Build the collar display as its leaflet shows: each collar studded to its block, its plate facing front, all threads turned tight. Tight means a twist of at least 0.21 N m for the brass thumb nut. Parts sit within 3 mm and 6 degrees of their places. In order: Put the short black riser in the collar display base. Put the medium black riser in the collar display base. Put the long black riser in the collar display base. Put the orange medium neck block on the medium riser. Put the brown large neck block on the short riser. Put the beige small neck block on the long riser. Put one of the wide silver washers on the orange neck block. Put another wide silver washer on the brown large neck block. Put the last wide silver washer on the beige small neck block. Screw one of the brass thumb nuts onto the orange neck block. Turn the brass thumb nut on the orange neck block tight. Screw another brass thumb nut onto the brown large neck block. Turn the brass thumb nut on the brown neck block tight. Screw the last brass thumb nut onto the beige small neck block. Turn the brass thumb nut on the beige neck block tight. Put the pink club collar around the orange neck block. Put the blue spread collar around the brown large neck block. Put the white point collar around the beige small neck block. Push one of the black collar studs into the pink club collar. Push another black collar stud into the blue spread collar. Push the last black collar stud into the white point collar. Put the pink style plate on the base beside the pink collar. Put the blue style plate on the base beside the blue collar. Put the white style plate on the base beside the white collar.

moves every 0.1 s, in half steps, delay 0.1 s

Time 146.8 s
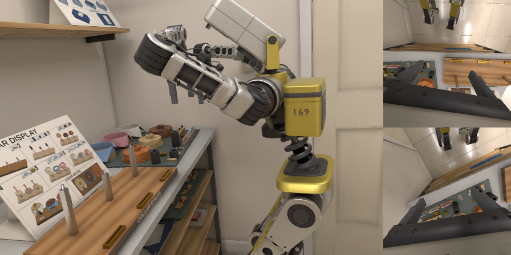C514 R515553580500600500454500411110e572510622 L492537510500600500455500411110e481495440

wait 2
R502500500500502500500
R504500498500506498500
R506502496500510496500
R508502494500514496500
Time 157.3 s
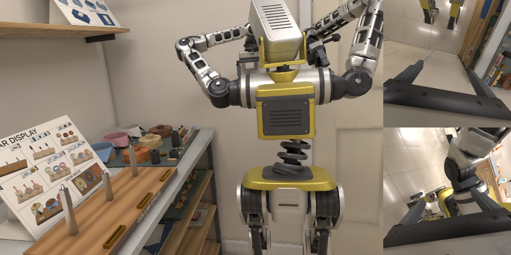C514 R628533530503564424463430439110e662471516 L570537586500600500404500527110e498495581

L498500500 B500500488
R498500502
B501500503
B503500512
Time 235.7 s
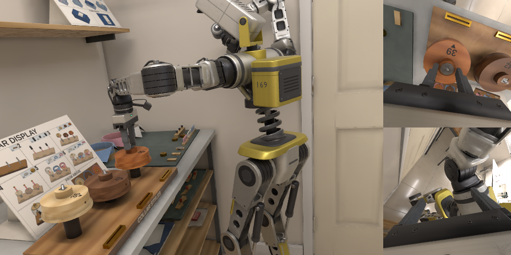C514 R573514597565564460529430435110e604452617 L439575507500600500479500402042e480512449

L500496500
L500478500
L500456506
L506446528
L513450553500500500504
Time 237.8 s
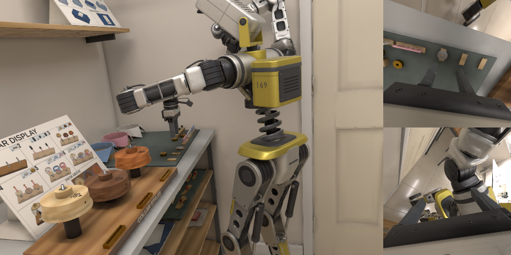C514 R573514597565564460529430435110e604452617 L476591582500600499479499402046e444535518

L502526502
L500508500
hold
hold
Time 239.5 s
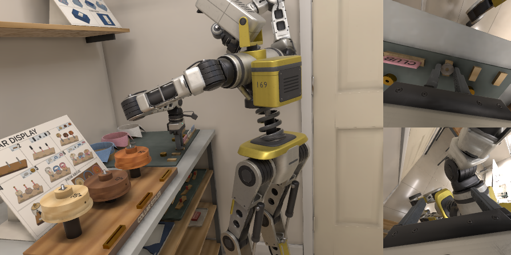C514 R573514597565564460529430435110e604452617 L478606584500600500479500402031e446541520

L498478496
L493460490
L476452465
L458450438
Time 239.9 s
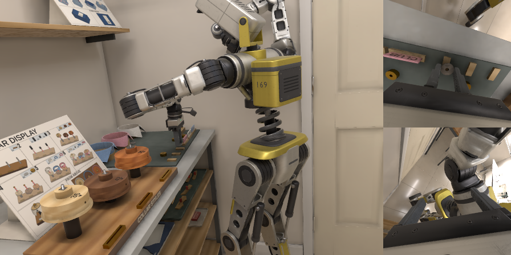C514 R573514597565564460529430435110e604452617 L476600583500600500479500402031e446539519

L448452425
L445454423
L447456421
L447454421
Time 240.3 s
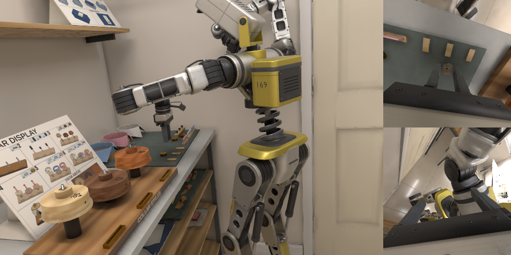C514 R573514597565564460529430435110e604452617 L465589566500600500479500402031e445531499

L445454421
L447456421
L451456419
L455454416
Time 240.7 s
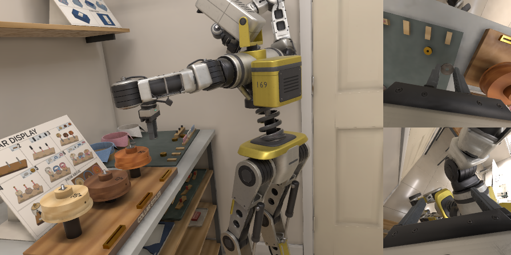C514 R573514597565564459529430435110e604452617 L453579549500600500479500402031e451523479

L461454414
L467456412
L473460407e566480432
L474466403e569490440
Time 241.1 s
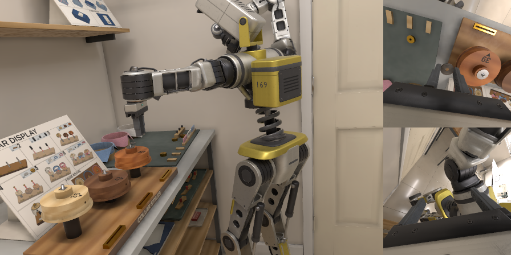C514 R573514597565564459529430435110e604452617 L445569529500600500479500402031e463515462

L476478401e569488450
L474488399e569488454
L474494399
L474500399
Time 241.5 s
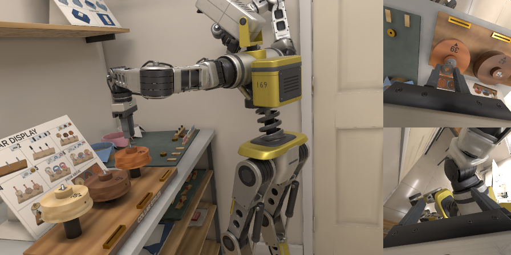C514 R573514597565564460529430435110e604452617 L439565507500600500479500402031e479513450

L474506397
L474508397
L474510399
L474512399e529502490
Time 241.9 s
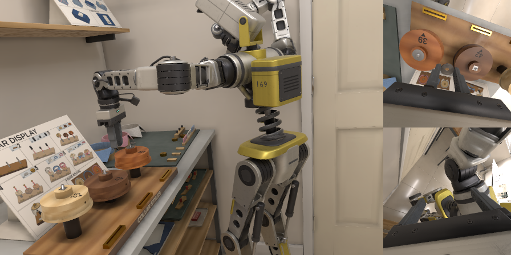C514 R573514597565564460529430435110e604452617 L433566485500600500479500402031e491511444

L474514403e522508493
L477518413
L487528445
L495536480
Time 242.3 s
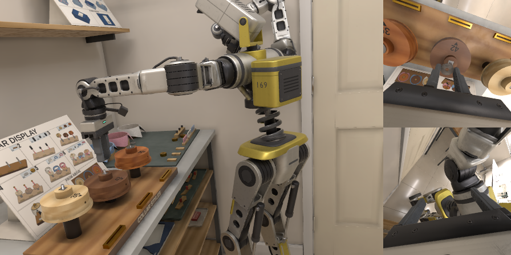C514 R573514597565564460529430435110e604452617 L428570465500600500479500402031e496511442

L498524498
hold
hold
L500508502
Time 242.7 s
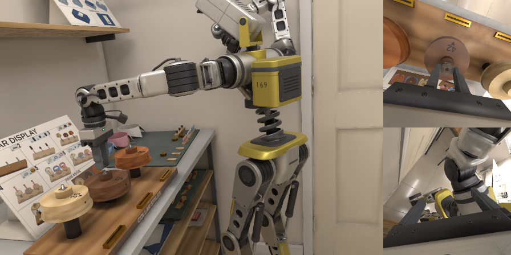C514 R573514597565564460529430435110e604452617 L427574464500600500479500402031e496512442

L498516502
L498518500
L498516500
hold
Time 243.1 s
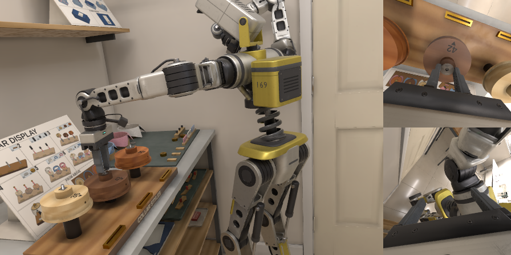C514 R573514597565564460529430435110e604452617 L427577464500600500479500402031e495512442

hold
hold
L500506500
L500512500
L500508500
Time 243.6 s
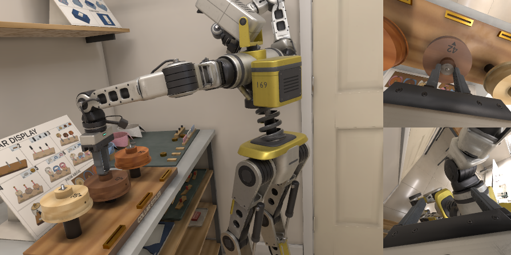C514 R573514597565564460529430435110e604452617 L427578464500600500479500402031e495512442

L502502500500500500511
hold
L500500500
hold
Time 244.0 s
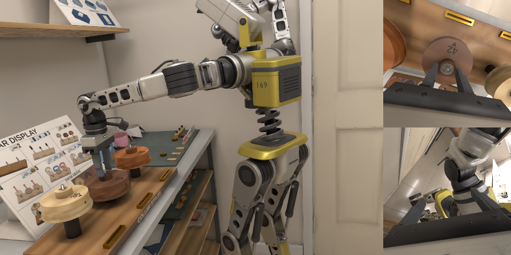C514 R573514597565564460529430435110e604452617 L427580464500600500479500402042e495513442

L500498500
L500480500
L500462504500498500508
L498454526500490500500
L497458550500480500500e484498505
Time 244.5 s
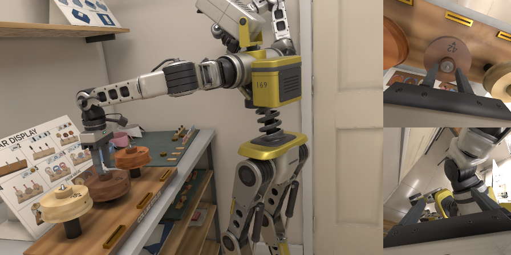C514 R573514597565564460529430435110e604452617 L427575465500600500480500402050e495512442

L494478572500474500500e471502510
L493498585500468500500e459504514
L493506589500466498500e455506517
L493508589502466500500
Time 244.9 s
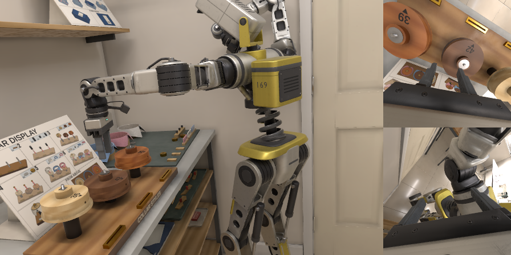C514 R573514597565564460529430435110e604452617 L426570479500600500499500400050e489512444

L493508587500466500500
L495506582500468500500
L496506568502474500500
L497504546502482500500
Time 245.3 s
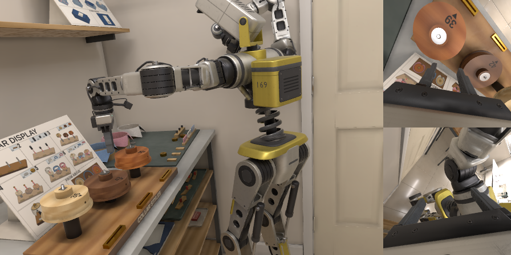C514 R573514597565564460529430435110e604452617 L425572498500600499524499403050e478513450

L497502524
L498500508500498500500
hold
L500500498
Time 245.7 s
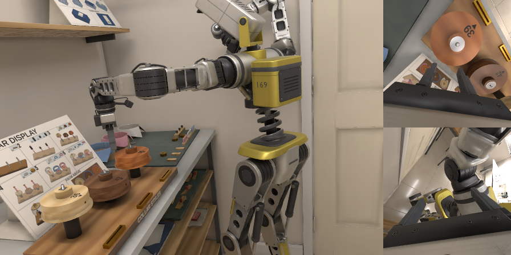C514 R573514597565564460529430435110e604452617 L425572505500600500532500405050e474513453

hold
hold
B500500497
B500500487
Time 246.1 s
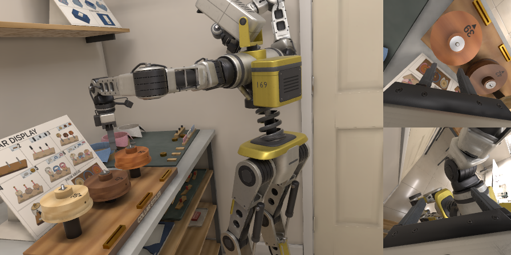C514 R573514597565564460529430435110e604452617 L424572505500600500532500405050e474513452

B500500472
L500498502 B500500458
L500498504 B500500446
R502500500 B500500438
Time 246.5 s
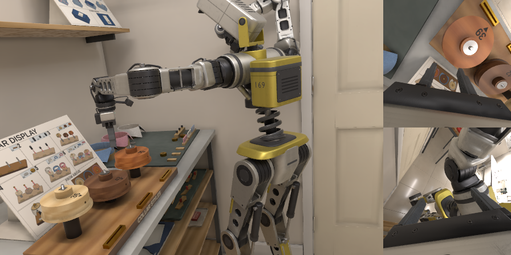C514 R577514597562564455524430433110e610452614 L422572516500600500524500403050e468513460

B500500432
L500500500 B500500429
B500500429
B500500432
